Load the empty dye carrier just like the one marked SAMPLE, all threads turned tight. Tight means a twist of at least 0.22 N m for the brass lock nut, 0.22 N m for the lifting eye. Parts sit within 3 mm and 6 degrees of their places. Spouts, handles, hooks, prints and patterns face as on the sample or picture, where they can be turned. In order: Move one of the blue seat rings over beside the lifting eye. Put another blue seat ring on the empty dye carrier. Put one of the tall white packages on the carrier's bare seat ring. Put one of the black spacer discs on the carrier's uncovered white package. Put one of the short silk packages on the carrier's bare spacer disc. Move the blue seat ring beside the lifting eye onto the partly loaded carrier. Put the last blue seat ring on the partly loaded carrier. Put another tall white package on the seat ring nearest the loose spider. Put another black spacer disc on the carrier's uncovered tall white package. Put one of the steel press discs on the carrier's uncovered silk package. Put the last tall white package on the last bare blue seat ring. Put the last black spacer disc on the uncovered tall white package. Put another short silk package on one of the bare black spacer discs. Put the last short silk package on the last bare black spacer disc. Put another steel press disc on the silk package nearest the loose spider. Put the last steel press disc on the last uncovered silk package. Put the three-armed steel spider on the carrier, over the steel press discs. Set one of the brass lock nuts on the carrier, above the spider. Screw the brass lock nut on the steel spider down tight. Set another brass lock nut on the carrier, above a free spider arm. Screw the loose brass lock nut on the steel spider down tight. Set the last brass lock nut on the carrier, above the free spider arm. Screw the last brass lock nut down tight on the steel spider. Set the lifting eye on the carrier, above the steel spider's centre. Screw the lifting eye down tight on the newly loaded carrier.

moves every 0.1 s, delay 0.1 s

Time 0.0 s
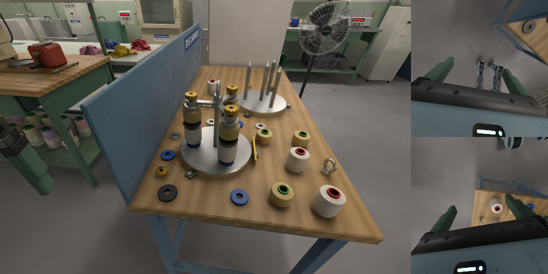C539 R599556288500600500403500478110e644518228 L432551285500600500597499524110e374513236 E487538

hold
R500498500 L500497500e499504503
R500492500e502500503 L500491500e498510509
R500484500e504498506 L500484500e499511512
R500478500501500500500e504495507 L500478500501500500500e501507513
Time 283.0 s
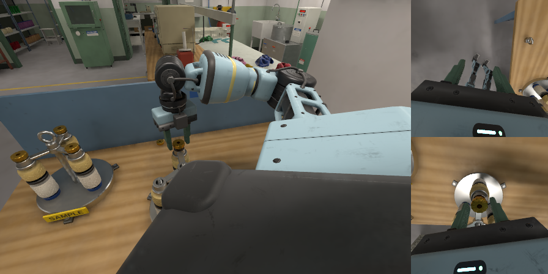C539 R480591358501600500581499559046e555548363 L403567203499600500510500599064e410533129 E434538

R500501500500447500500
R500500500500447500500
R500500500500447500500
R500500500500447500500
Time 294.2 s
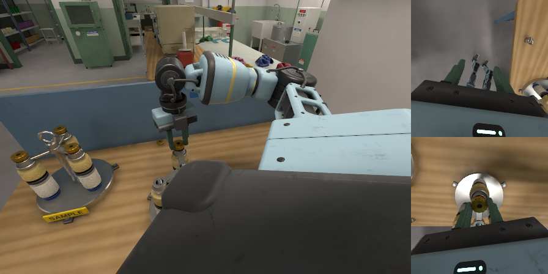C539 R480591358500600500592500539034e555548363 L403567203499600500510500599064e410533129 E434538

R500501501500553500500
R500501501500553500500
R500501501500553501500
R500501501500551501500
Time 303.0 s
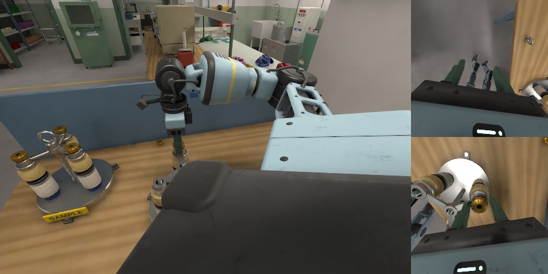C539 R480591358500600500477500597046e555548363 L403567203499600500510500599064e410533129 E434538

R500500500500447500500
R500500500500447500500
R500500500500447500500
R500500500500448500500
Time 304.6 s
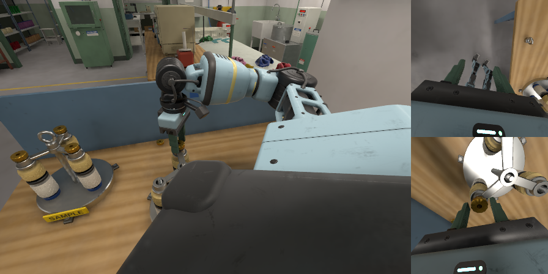C539 R480591358500600500474500403046e555549363 L403567203499600500510500599064e410533129 E434538

R500500500500512500460
R500500500500526500460
R500501500500538500460
R500500500500547500500
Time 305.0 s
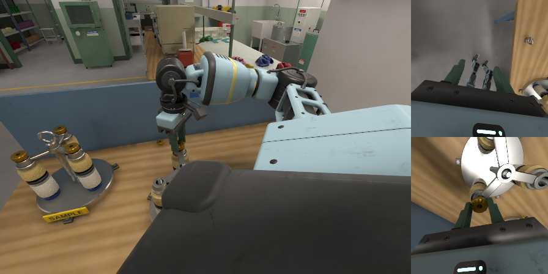C539 R480591358500600500457500410035e555549363 L403567203499600500510500599064e410533129 E434538

R500500500500552500500
R500500500500553500500
R500500500500552500500
R500500500500552500500
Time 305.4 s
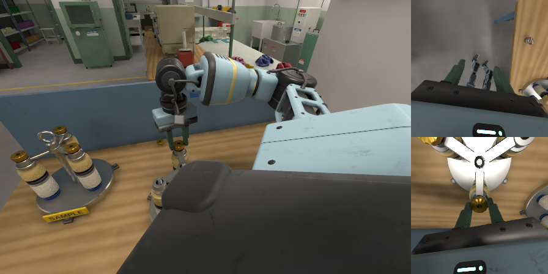C539 R480591358500600501407500462035e555549363 L403567203499600500510500599064e410533129 E434538

R500500500500553500500
R500500500499553500500
R500500500499552500500
R500500500500552500500
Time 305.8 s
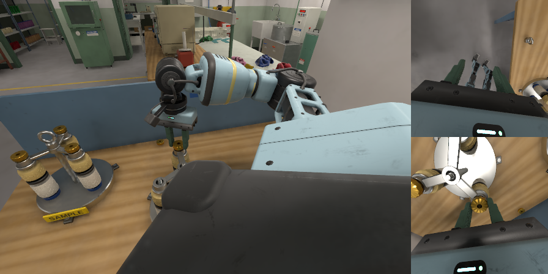C539 R480591358500600500411500546035e555549363 L403567203499600500510500599064e410533129 E434538

R500500500500553500500
R500500500500553500500
R500500500500552500500
R500500500500552500500
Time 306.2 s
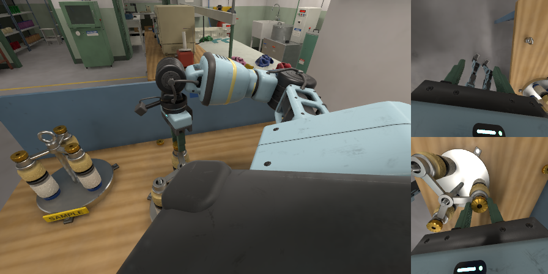C539 R480591358500600500460500592035e555549363 L403567203499600500510500599064e410533129 E434538

R500500500500553500500
R500500500500553500500
R500500500500552500500e500496501
R500500500500552500500
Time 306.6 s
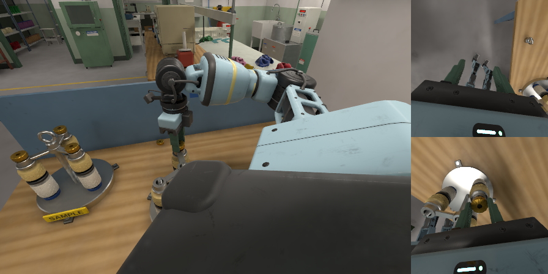C539 R480592358500600500545500589035e555549363 L403567203499600500510500599064e410533129 E434538

R500500500500552500500
R500500500500551500500
R500500500500545500500
R500499500500537500500
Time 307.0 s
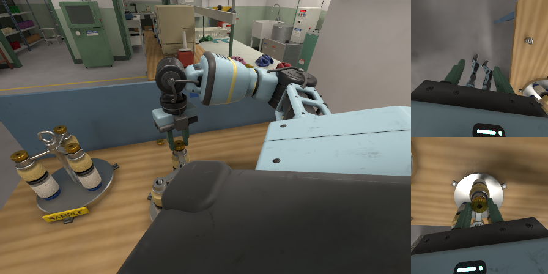C539 R480591358500600500591500543035e555548363 L403567203499600500510500599064e410533129 E434538

R500499500500533500500
R500499500500532500500
R500500500500532500500
R500500500500495500500
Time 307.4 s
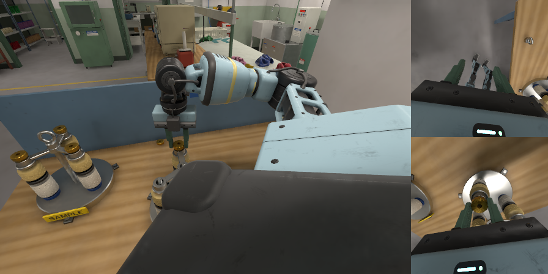C539 R480591358500600500600500493035e555549363 L403567203499600500510500599064e410533129 E434538

hold
hold
hold
hold
R500500500500510500500
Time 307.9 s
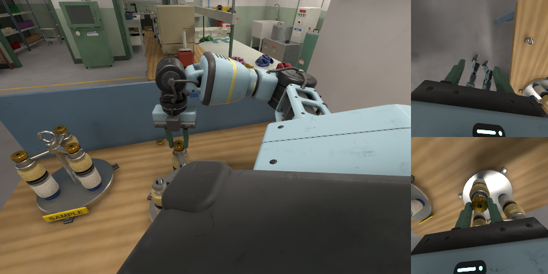C539 R480591358500600500600500496034e555549363 L403567203499600500510500599064e410533129 E434538

R500500500500521500500
R500500500500525500500
R500500500500521500500
R500500500500513500500
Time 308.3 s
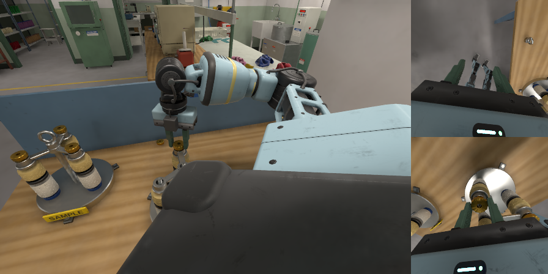C539 R480591358500600500597500475036e555549363 L403567203499600500510500599064e410533129 E434538

hold
hold
R500500500500507500500
R500500500500512500500
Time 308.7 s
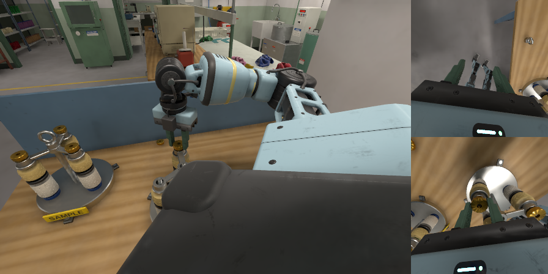C539 R480591358500600500593500464035e555549363 L403567203499600500510500599064e410533129 E434538

R500500500500513500500
R500500500500511500500
hold
R500500500500502500500
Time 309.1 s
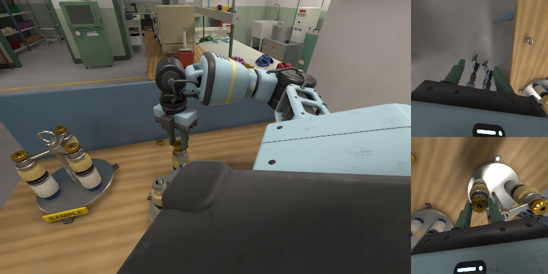C539 R480591358500600500586500449035e555549363 L403567203499600500510500599064e410533129 E434538

hold
hold
R500500500500500500515
hold
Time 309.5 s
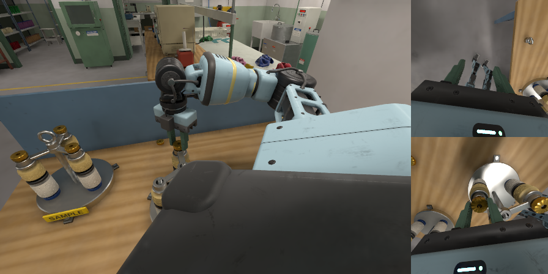C539 R480591358500600500585500448035e555549363 L403567203499600500510500599064e410533129 E434538

hold
hold
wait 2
R500490500
R499481502
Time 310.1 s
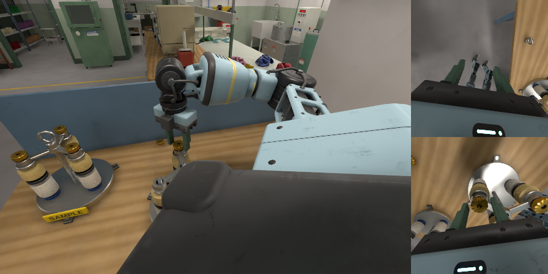C539 R480591358500600500585500448050e555549363 L403567203499600500510500599064e410533129 E434538

R495476510502497500500
R491478518503493498500
R487488526505490497500
R484501532508487497500
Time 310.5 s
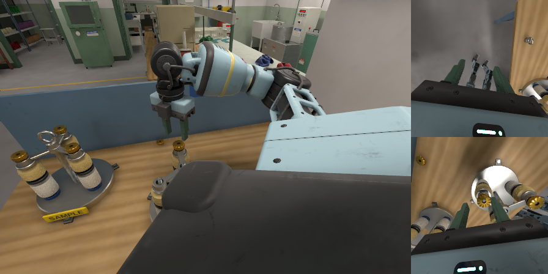C539 R478582362501600503588500452050e550550364 L403567203499600500510500599064e410533129 E434538

R483510535509485497500
R482514535510484497500e483503502
R482517534510484497500e486504501
R482518534511484498500
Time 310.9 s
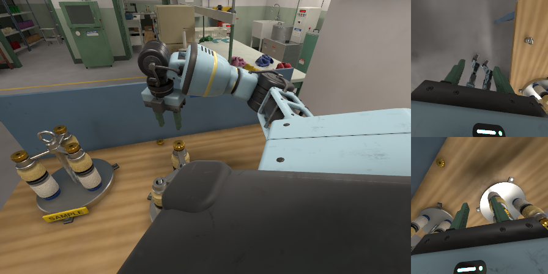C539 R471585376504599515596500471050e542552365 L403567203499600500510500599064e410533129 E434538

R482519534511484499500
R482521533510484499500
R482522532510484500500
R482523532511483501500
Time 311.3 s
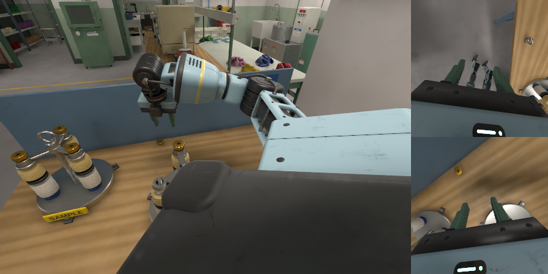C539 R463593390502595530600500494050e537555365 L403567203499600500510500599064e410533129 E434538

R482523532511483502500
R482523531510484502500
R482524529510484503500
R482525529510484503500
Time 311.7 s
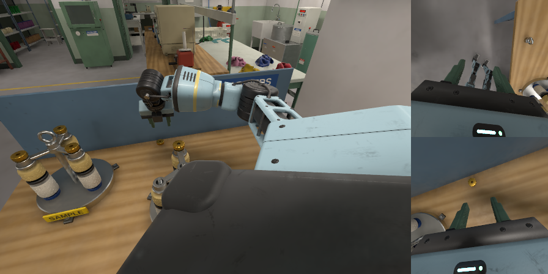C539 R455604405491589544598500521050e535559365 L403567203499600500510500599064e410533129 E434538

R482526528510483504500
R483528527510484505500
R484532525508486505500
R485534522506489504500
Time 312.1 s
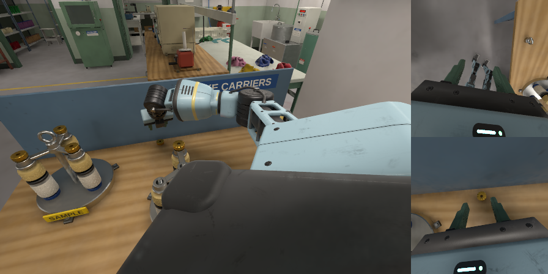C539 R448614416477583551591500541050e534563364 L403567203499600500510500599064e410533129 E434538

R490530514504493502500
R496524505
R500513501
hold
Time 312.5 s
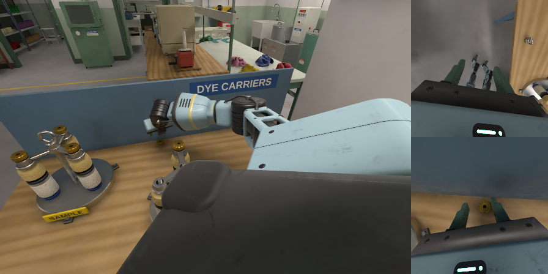C539 R444626422469579553586500551050e530568363 L403567203499600500510500599064e410533128 E434538

hold
hold
hold
R501509502e498500500
R502518505
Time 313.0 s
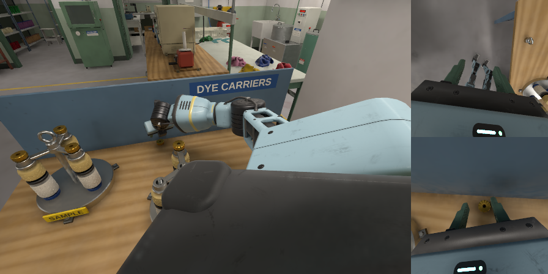C539 R444627422469579553586500551050e530568363 L403567203499600500510500599064e410533129 E434538

R502525505
R502527504
R501522502
R500514501
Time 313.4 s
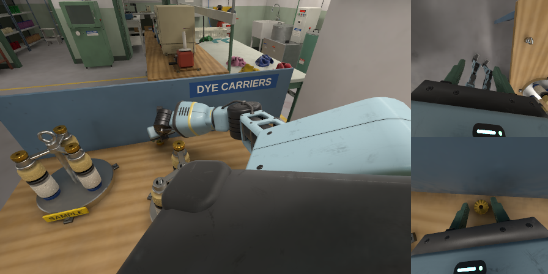C539 R445637424469579553586500551050e528571362 L403567203499600500510500599064e410533129 E434538

R500507499
hold
R500500500
R500500500500500501460
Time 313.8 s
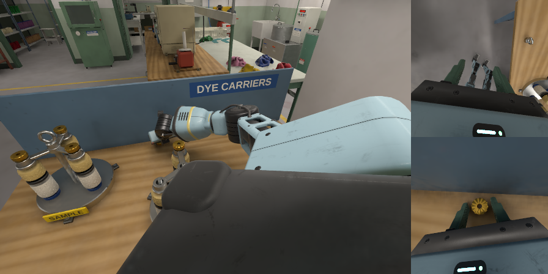C539 R445641424469579553586500551050e527573361 L403567203499600500510500599064e410533129 E434538

R500500500500500501460
R500500500500500500460
R500499500500500500465
hold
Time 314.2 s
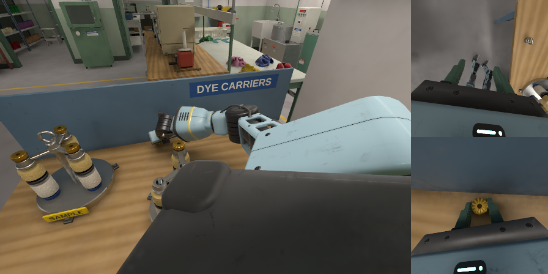C539 R445641424468579553586500551034e527573361 L403567203499600500510500599064e410533129 E434538

hold
R500500500
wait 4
R500490498
R501480495500499500500
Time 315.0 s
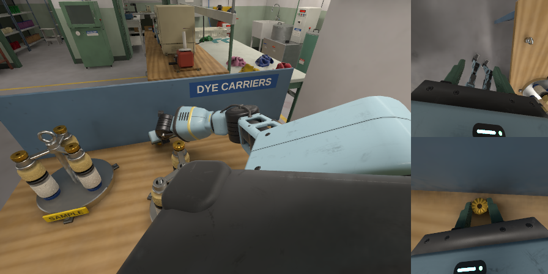C539 R445640424468579553586500551034e527573361 L403567203499600500510500599064e410533129 E434538

R504469485500495500500
R507464474500491499500
R507464470500486500500
R506469470500482500500
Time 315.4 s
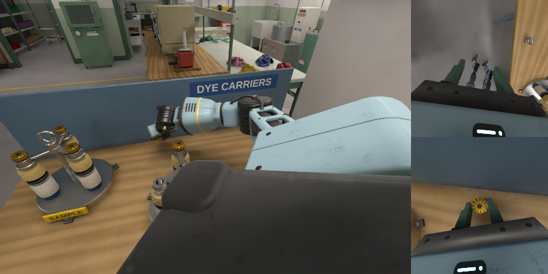C539 R447627416464578550581500559034e535567363 L403567203499600500510500599064e410533129 E434538

R506473470500481500500
R505474469500480500500
R506474469499480500500
R506475468499480500500
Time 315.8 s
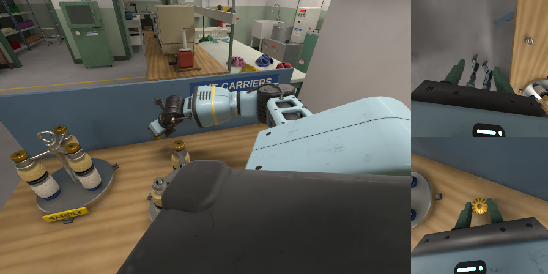C539 R450614402450579536559500581034e550557363 L403567203499600500510500599064e410533129 E434538

R506475468500480500500
R506475468500481500500
R507475468500481500500
R507476467500480500500
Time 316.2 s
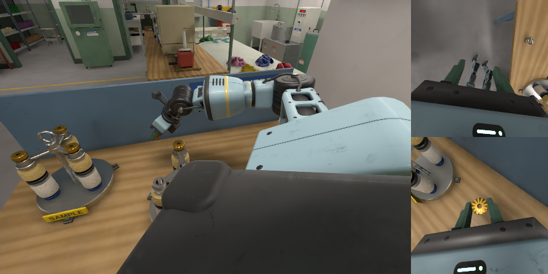C539 R452605390443579523537500593034e557551362 L403567203499600500510500599064e410533129 E434538

R508476466500480501500
R508477466500481501500
R508477467500481500500
R508477466500480500500
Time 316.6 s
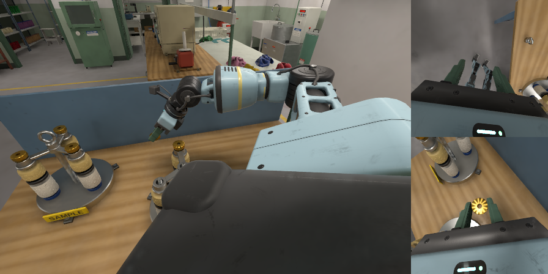C539 R455595375438578506509500600034e564545360 L403567203499600500510500599064e410533129 E434538

R508478466500480500500
R509478466500481500500
R509478466500481500500
R509479465500481500500
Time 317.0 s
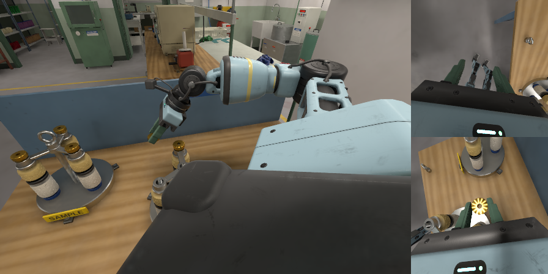C539 R459585361439579489481499598034e568542358 L403567203499600500510500599064e410533129 E434538

R510481465499481500500e503501499
R510481465499481500500e500503500
R510482465500480500500
R511484464500480500500
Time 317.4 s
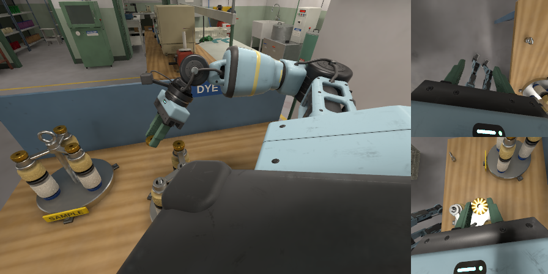C539 R463577345445579472454500589034e570542357 L403567203499600500510500599064e410533129 E434538

R512486460500481500500
R512491459500483500500
R510504465500488500500
R507516475499493500500
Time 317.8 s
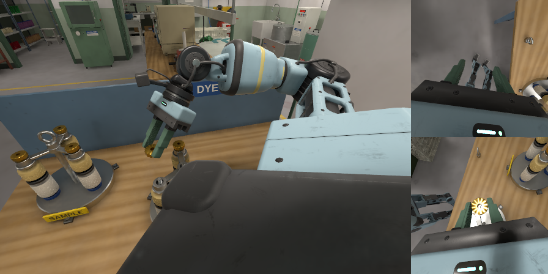C539 R468572329454579459432499573034e569542358 L403567203499600500510500599064e410533129 E434538

R504522487
R502521496
R501513500
hold
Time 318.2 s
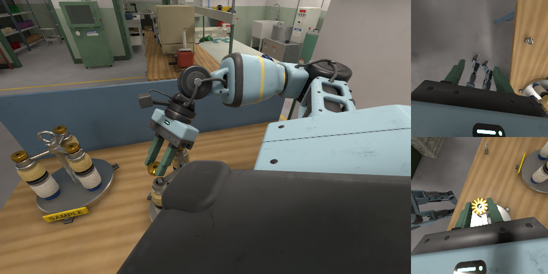C539 R469581324456578456429500571034e570542357 L403567203499600500510500599064e410533129 E434538

hold
hold
hold
R500505500
R501511500
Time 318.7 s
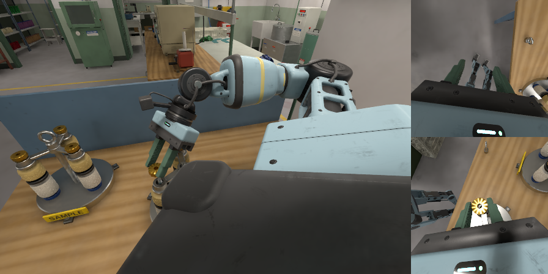C539 R469582324456578456429500571034e570542357 L403567203499600500510500599064e410533129 E434538

R501513500
R501512501
R501510501
R501507502
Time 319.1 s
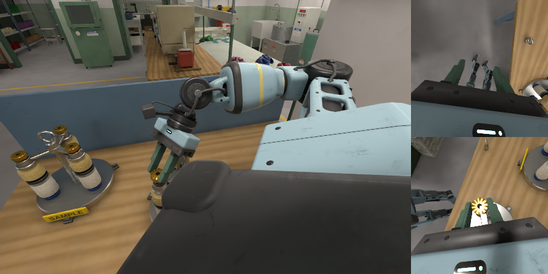C539 R470587324456578456429500571034e570542357 L403567203499600500510500599064e410533129 E434538

R501506501
R500505500
R500503499
hold
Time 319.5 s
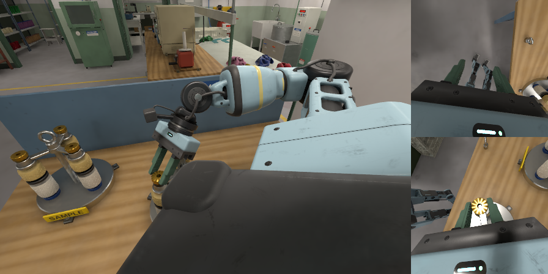C539 R470589324456578456429500571034e570542357 L403567203499600500510500599064e410533129 E434538

hold
R500500500500500500500
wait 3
R500500500500500500516
hold
hold
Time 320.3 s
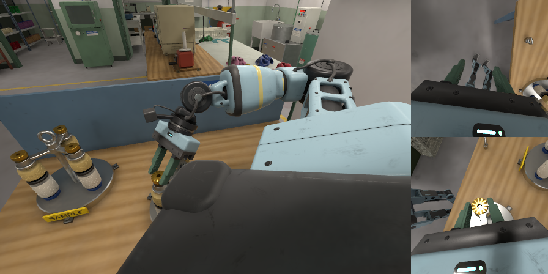C539 R470589324456578456429500571044e570542357 L403567203499600500510500599064e410533129 E434538

hold
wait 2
R500501500501499500500
R500502500502496498500
R501503499504493496500
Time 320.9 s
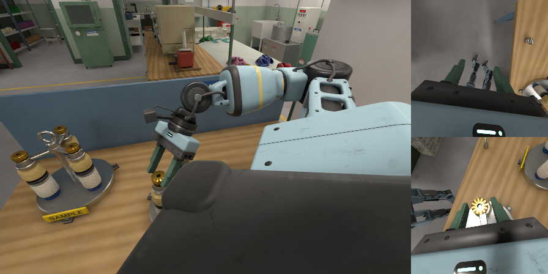C539 R470589324457579456429499570050e570542357 L403567203499600500510500599064e410533129 E434538

R500502500506490495500
R500501500507487495500
R500501500508485494500
R501502500509485494500
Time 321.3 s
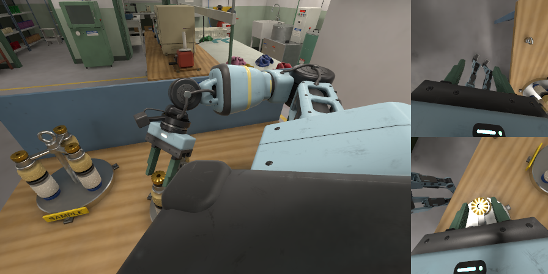C539 R470590324470585457418499557050e564545360 L403567203499600500510500599064e410533129 E434538

R500501501509485495500
R501501500509484496500
R501501501510484496500
R501501501510485496500
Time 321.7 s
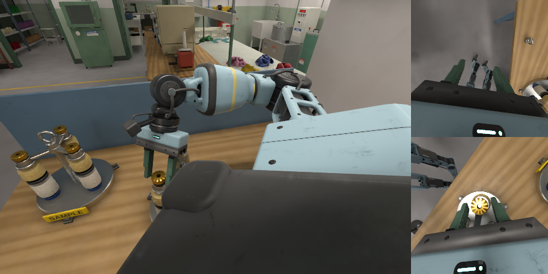C539 R470590324486592464407500537050e553550363 L403567203499600500510500599064e410533129 E434538

R500501501510485497500
R500501501510485498500
R500501501510484498500
R500500501511484499500
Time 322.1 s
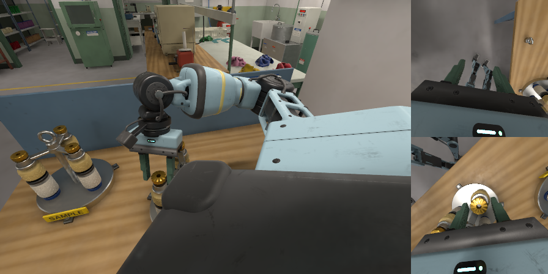C539 R471591325496597476401500515050e544553365 L403567203499600500510500599064e410533129 E434538

R500500501511485500500
R500500501510485500500
R500500501510485500500
R500500501509487501500
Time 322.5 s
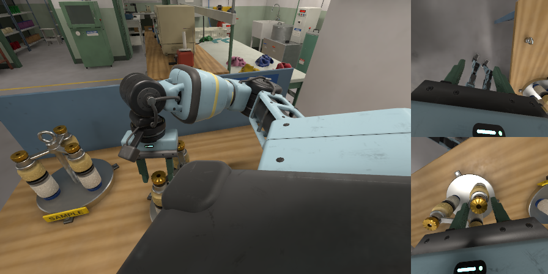C539 R470591325501600492400500491050e536555365 L403567203499600500510500599064e410533129 E434538

R500500500506491501500
R500500500504494501500
hold
hold
